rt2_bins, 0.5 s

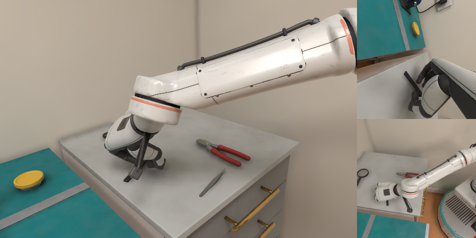R 360 687 11, 51 -23 -83, 42 91 0, 15, tips 24 41 155, 24 92 156, 9 61 105, -14 57 94, -31 56 85. Camera -219 565 364, 93 5 -37, 3 -100 -4

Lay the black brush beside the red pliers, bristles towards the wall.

0 128 128 127 128 128 128 242 128 133 127 128 124 128 128 128 128 128 128 128 128 128 128
